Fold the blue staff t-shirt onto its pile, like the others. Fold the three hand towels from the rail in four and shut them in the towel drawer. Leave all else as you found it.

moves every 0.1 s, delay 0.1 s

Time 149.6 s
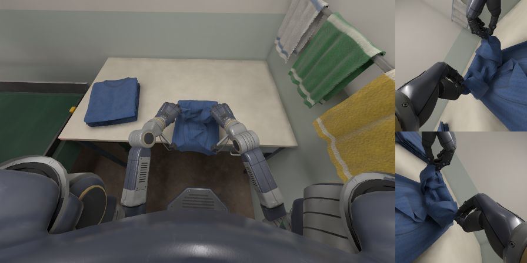C560 R526631345501578562444449565000t516544622i522558626m504558625r487552622l472554609e572630232 L477630347503578562440551439000t515455622i520441626m504445625r487450622l472447609e452630229 E503560

R501507489502500500500e520494492 L499508490502500500500
R500512488502501500500e521492489 L500512488502500500500
R499515486502501500500e516492485 L499515485502500500500
R500516484503500500500 L499517484503500500500
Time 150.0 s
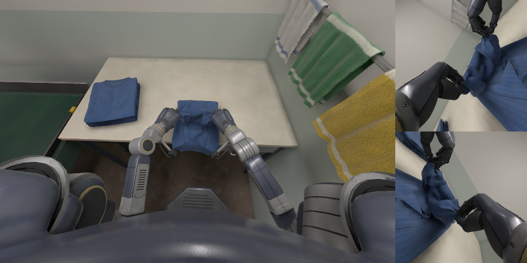C560 R526636341502576565444447564000t516544622i522558626m504558625r487552622l472554609e580627227 L476636342503576564440553440000t515455622i520441626m504445625r487450622l472447609e452628220 E503560

R500517483503500500500 L499517484503500500500
R499518483502500500500 L499518484503499500500
R499519484502500500500 L499519483
R500520484503500500500 L499519483502500499500
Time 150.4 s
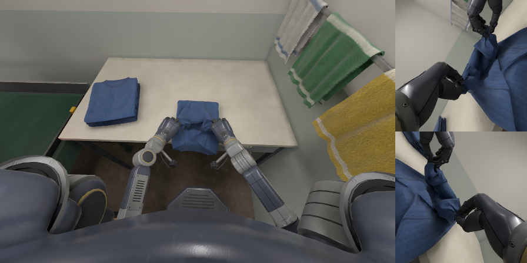C560 R526644334502574568444445562000t516544622i522558626m504558625r487552622l472554609e581624217 L476644335502574568440555442000t515455622i520441626m504445625r487450622l472447609e449623211 E503560

R500521484503500500500 L499520484503500499500
R499518486 L499518486503500500500e471491492
R499515489501500500500 L498515489e483494495
R500511493 L499511493e498496495
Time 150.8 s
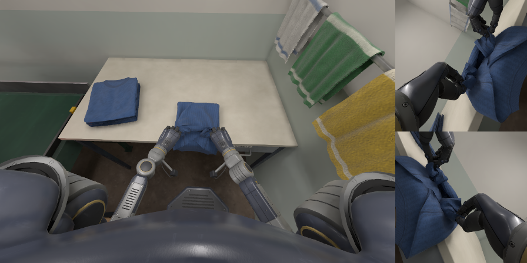C560 R526651328502571570444443560000t516544622i522558626m504558625r487552622l472554609e572622207 L476651330503571570440557444000t515455622i520441626m504445625r487450622l472447609e438619207 E503560

R500506496501500500500 L500507496501499500500e507498496
Le507500497
hold
hold
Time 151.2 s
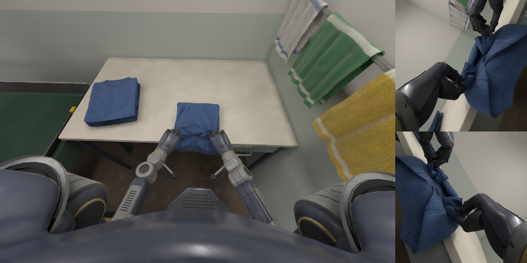C560 R526653327502571571444442560000t516544622i522558626m504558625r487552622l472554609e569621205 L475653329502571571441558444000t515455622i520441626m504445625r487450622l472447609e440618205 E503560

hold
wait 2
R501500500
hold
hold
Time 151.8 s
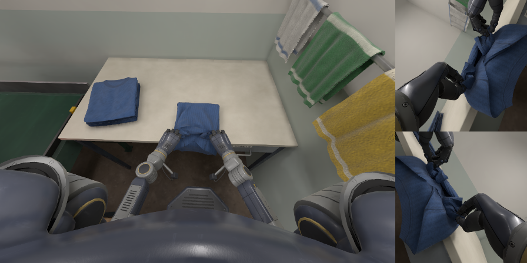C560 R526653327502571571444442560000t516544622i522558626m504558625r487552622l472554609e569621205 L475653329502571571441558444000t515455622i520441626m504445625r487450622l472447609e440618205 E503560

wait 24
L500499500498498499500
L500500500496496497500e495499501
L500499500496495495500e506500499
R500500500501500500500 L500498500495493494500
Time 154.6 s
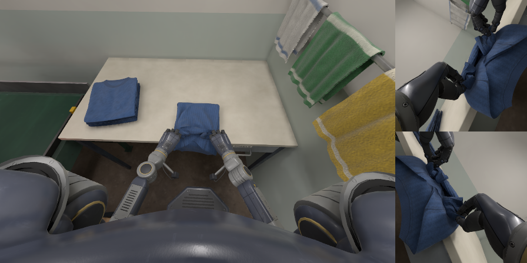C560 R526653327502571571444442560000t516544622i522558626m504558625r487552622l472554609e569621205 L476654329502573568445557439000t515455622i520441626m504445625r487450622l472447609e440619206 E503560

L500497500494492493500
R501499499 L500498500493491493500
R500499499501500500500 L500498500493491493500
R500500499502500500500 L499499500497493494500
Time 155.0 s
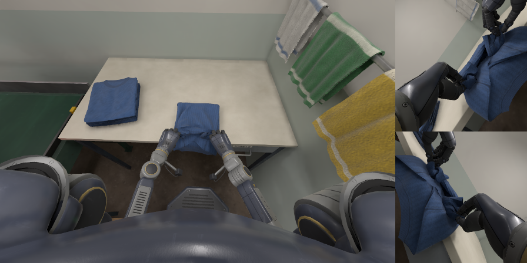C560 R526653328502570571444442559000t516544622i522558626m504558625r487552622l472554609e568621205 L475653329501579561459556428000t515455622i520441626m504445625r487450622l472447609e460618203 E503560

R500501498504500500500 L499500499503496496500
R499501498505500500500 L499501498506499498500
R499500499505500500500 L498502497506499499500
R499500499504500500500e481498495 L499502497506499500500
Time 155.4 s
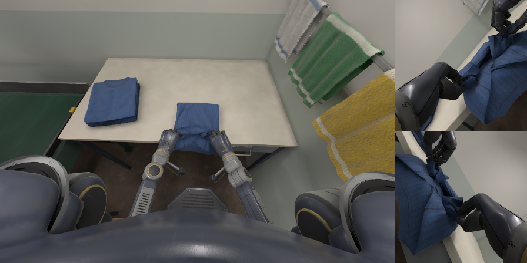C560 R526653327502566575444438555000t516544622i522558626m504558625r487552622l472554609e560620202 L475653329503577564466561428000t515455622i520441626m504445625r487450622l472447609e445618204 E503560

R500500499503500500500 L500501499506500500500e441499518
R500500499503500500500 L500500500506500500500e456498518
R500500498504500500500 L501500499506499500500
R501500498505500500500 L501500498507500500500
